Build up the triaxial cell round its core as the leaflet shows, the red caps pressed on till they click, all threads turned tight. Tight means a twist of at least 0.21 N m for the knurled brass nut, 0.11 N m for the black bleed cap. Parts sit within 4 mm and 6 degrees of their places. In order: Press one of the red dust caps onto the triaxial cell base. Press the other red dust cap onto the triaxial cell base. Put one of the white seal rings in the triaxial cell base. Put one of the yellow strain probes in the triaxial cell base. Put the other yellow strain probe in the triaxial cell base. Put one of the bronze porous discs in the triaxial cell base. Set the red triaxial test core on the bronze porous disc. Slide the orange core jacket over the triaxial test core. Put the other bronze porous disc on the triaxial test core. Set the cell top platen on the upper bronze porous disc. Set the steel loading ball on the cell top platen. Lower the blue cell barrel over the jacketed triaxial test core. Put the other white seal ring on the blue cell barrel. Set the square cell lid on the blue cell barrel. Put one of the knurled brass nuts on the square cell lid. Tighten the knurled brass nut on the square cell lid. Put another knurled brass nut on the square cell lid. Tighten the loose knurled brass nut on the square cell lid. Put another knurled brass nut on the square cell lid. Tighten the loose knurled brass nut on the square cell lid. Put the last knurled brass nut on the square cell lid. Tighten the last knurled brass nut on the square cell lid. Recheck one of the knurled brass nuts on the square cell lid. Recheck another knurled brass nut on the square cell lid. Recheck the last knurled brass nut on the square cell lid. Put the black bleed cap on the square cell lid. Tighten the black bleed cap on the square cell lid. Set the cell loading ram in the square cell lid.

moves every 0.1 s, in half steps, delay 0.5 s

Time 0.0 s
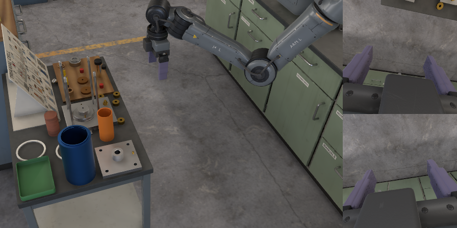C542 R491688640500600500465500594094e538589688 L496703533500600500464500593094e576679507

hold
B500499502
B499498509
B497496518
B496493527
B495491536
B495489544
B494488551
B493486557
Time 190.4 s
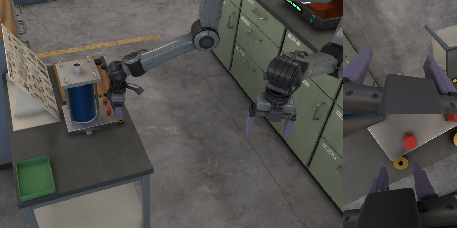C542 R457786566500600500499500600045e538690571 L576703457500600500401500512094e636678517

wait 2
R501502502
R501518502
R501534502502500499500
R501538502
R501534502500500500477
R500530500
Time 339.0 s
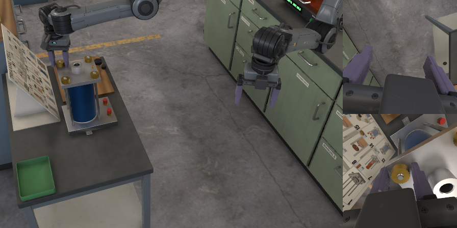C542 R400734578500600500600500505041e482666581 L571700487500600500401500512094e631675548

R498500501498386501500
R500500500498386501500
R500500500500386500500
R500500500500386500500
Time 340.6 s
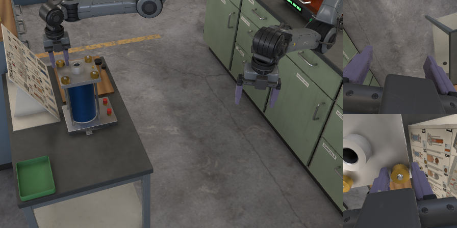C542 R400734579500600500415500448041e485671596 L571700488500600500401500512094e631675548

R500500500500528500500
R501500497498588501500e528526479
R501500497498612501500
R501500497500618500495
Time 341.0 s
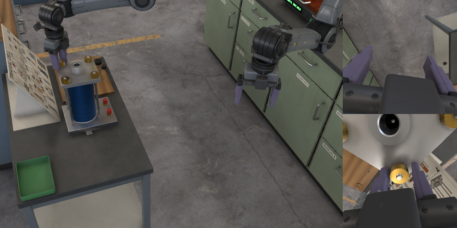C542 R400734579500600500471500404041e480666599 L571700488500600500401500512094e631675548

R501500497500618500500
R501500497498618501500
R498500496498618501500
R498500496498618501500
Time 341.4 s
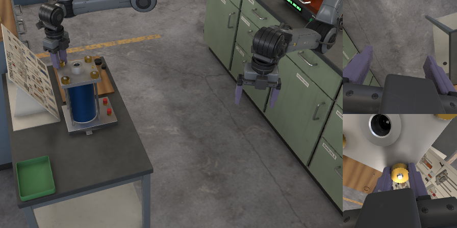C542 R400734579500600500434500425031e483669597 L571700488500600500401500512094e631675548

R498500496498618501500
R498500496498618501500
R498500496498618501500
R497500497498618501500
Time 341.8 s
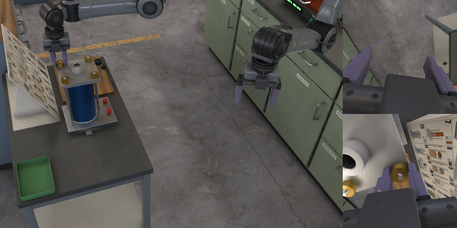C542 R400734579500600501400500504031e487672594 L571700488500600500401500512094e631675548

R497500497498620501500
R497500497501620502500
R497500497501618502500
R497500499498618501500
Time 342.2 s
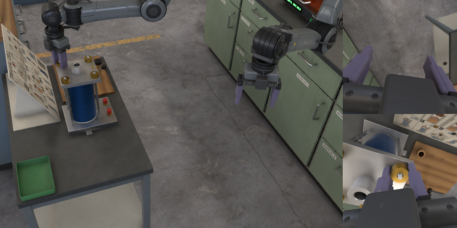C542 R400734579500600500439500579031e490674591 L571700488500600500401500512094e631675548

R497500499498618501500
R497500499501618502500
R497500499501618502500e477476471
R497500499500614500511
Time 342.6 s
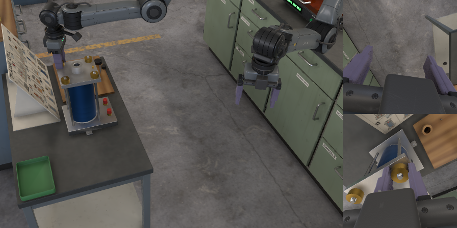C542 R400734579501600500524499597031e489673589 L571700488500600500401500512094e631675548

R498500501500586500500
R498500501500552500500
R498500501500524500500
hold
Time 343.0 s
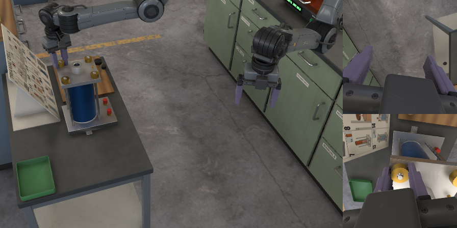C542 R400734578500600500590500543031e485669584 L571700487500600500401500511094e631675548

hold
R502500499500502500500
hold
hold
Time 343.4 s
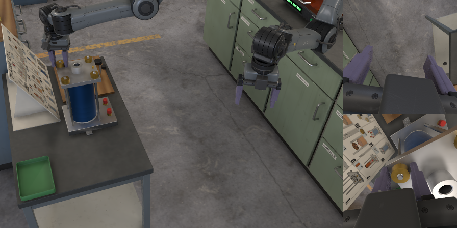C542 R400734579501600500600499501042e482666581 L571700488500600500401500512094e631675548

R500500500500450500500
R500500500498402501500
R503502501500386500500
R500500500500384500500
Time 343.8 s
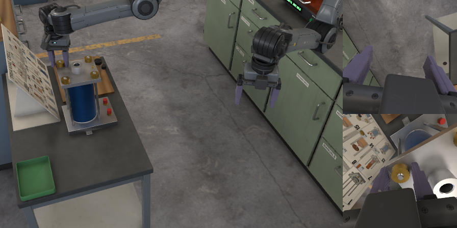C542 R400734579501600500600499500042e482666581 L571700488500600500401500512094e631675548

R499500498498386501500
R500500500498386501500
R501500502500386500500
R500500500500386500500
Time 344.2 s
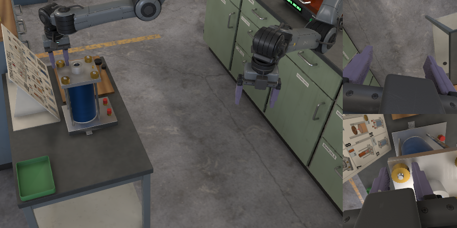C542 R400734579500600500589500546042e484668583 L571700488500600500401500512094e631675548

R498500501498386501500
R500500500498386501500
R500500500500384500500
R500500500500384500500
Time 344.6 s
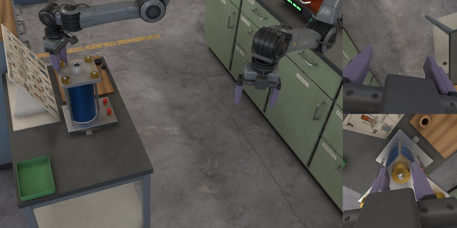C542 R400734578500600500509500600042e489673589 L571700488500600500401500512094e631675548

R500500500500386500500
R500500500500386500500
R500500500500386500500
R498498501499386498500
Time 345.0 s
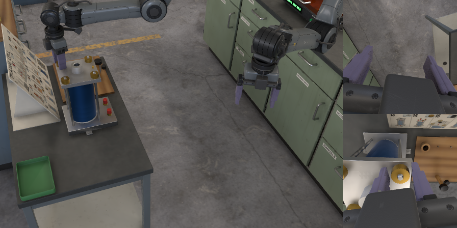C542 R400734578500600500437500578042e490674591 L571700488500600500401500512094e631675548

R500498500499386498500
R499498498498386501500
R500500500498386501500
R500500500500390500485
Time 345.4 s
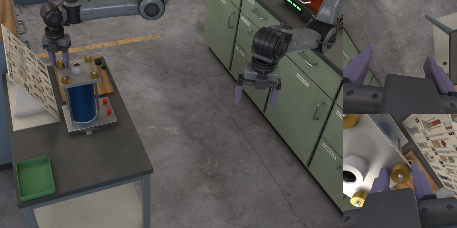C542 R400734579500600501401500489042e487672594 L571700488500600500401500512094e631675548

R500500500500420500500
R500500500499460498500
R500500500499526498500
R498500501500588500500
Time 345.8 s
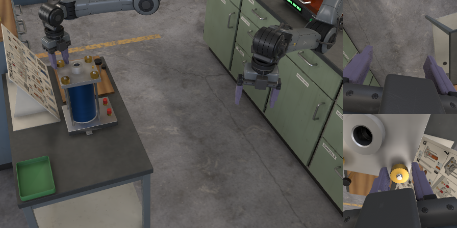C542 R400734578500600500445500416042e482668598 L571700488500600500401500512094e631675548

R501502497500612500500
R501502497500618500500
R501502497500618500494
R500502496498618501500
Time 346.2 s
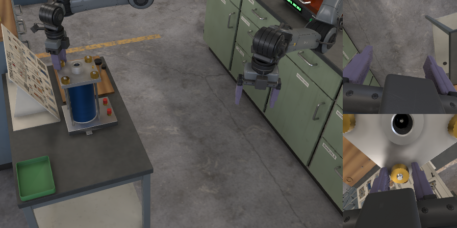C542 R400734579500600500470500405032e479666599 L571700488500600500401500512094e631675548

R500502496498618501500
R500502496500618500500
R498502496500618500500
R498502494498618501500
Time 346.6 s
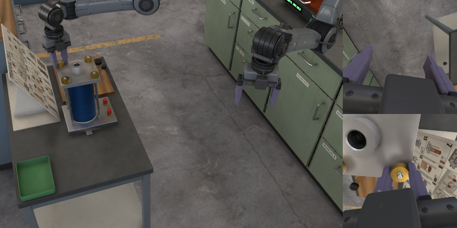C542 R400734579500600500408500461031e485670595 L571700488500600500401500512094e631675548

R498502494499618503500
R496502495499618503500
R497500497498618501500
R497500497500618500500
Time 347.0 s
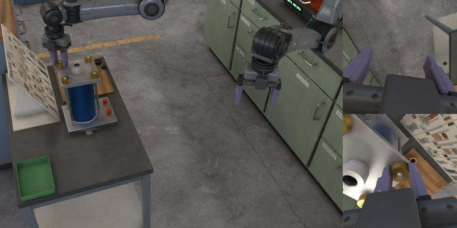C542 R400734579501600501407500536031e488673593 L571700488500600500401500512094e631675548

R497500497500618500500
R497500497499618503500
R496500500501618502500
R496500500500618500500
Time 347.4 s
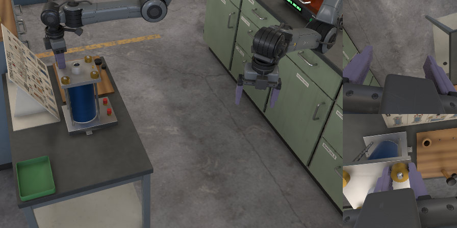C542 R400734579500600500480500598031e490673590 L571700488500600500401500511094e631675548

R497500499501618502500e476478469
R497500499501612502511
R498500501498584501500
R498500501498552501500
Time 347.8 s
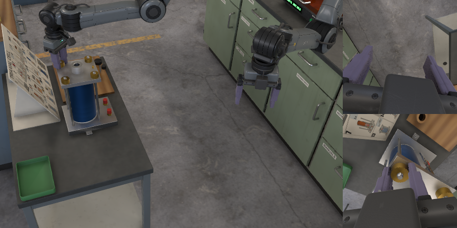C542 R400734579501600500563499578031e487671587 L571700487500600500401500511094e631675548

R498500501501526502500
hold
R502502499500502500500
hold
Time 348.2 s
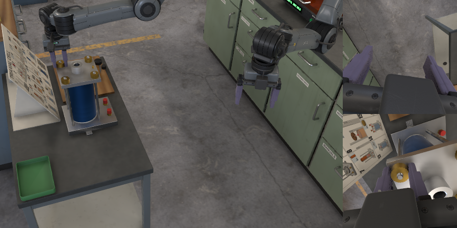C542 R400734578500600500599500516031e483668583 L571700487500600500401500512094e631675548

R500500500
hold
hold
R500500500500450500500
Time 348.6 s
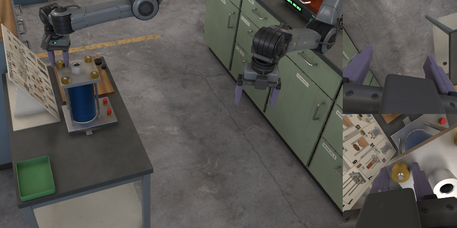C542 R400734579500600500600500500042e482666580 L571700487500600500401500512094e631675548

R500500500500402500500
R503502501500386500500
R500500500500384500500
R500498500500384500500
R500498500500386500500
R500500500498386501500
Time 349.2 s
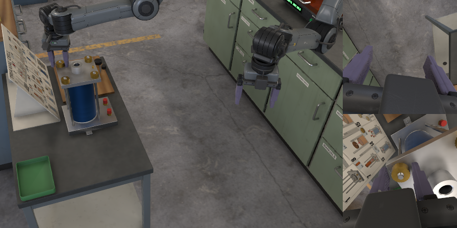C542 R400734578500600500597500525042e484669583 L571700487500600500401500512094e631675548

R500500500497386499500
R498500501500386500500
R498500501500386500500
R500500500500386500500
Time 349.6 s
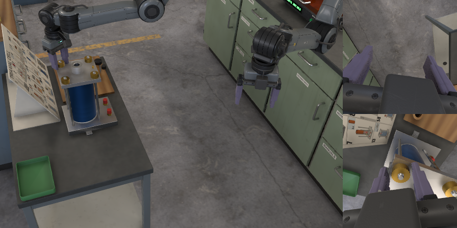C542 R400734578500600500551500586042e487672587 L571700488500600500401500512094e631675548

R500500500498386501500
R500500500498386501500
R500500500500386500500
R500500500500386500500
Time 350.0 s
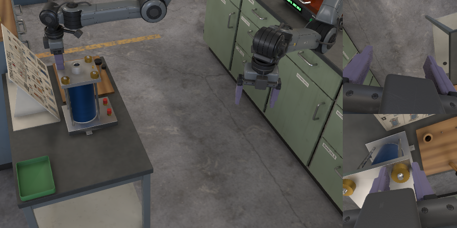C542 R400734579500600500466500594042e489674590 L571700488500600500401500512094e631675548

R500500500500386500500
R500500500500384500500
R500498500500384500500
R500498500499386498500
